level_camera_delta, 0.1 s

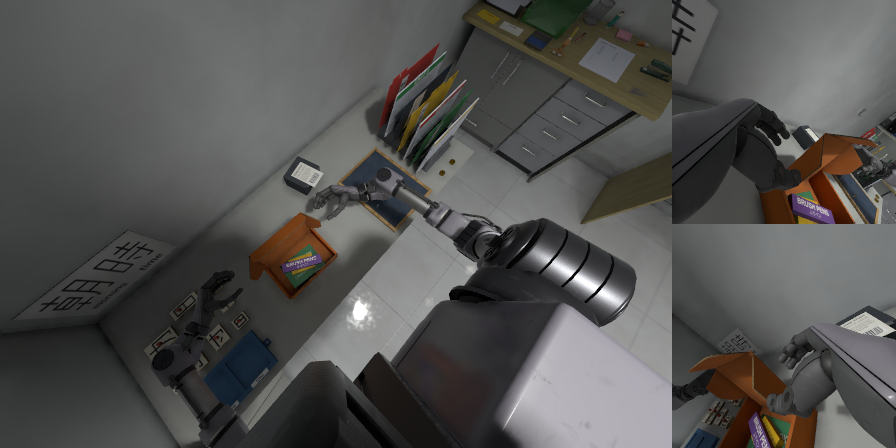R -44 718 286, -65 26 -71, -74 0 67, 47, tips 15 16 124, 23 78 125, 5 78 125, -14 78 121, -35 78 110. L -317 719 45, 79 25 56, 58 0 -81, 46, tips 15 -16 125, 23 -78 125, 5 -77 125, -14 -78 122, -34 -78 110. Base. Camera 901, 0 95 31, 100 0 0

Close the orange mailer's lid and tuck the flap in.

R497500501500500500501t500499500i500500500m500500500r500500500l500500500 L500499504500500500501t500500500i500500500m500500500r500500500l500500500 B500500500
